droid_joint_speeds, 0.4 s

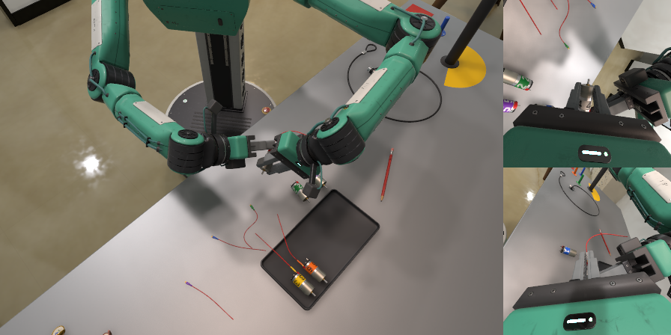R joints 69 -11 -55 55 109 -80 -119, 570 275 139, -49 76 -42, 33 61 72, 4. L joints 87 59 -85 89 -53 76 -161, 615 279 117, -7 -66 -74, -9 -74 67, 24. Torso joints 508. Camera 1028 307 814, -50 -8 -86, -15 99 0

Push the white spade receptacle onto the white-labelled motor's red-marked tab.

[-0.01, 0.01, -0.05, 0.07, 0.08, 0.03, 0.02, 1.00, 0.00, 0.00, 0.00, 0.00, 0.00, 0.00, 0.00, 1.00, 0.002]
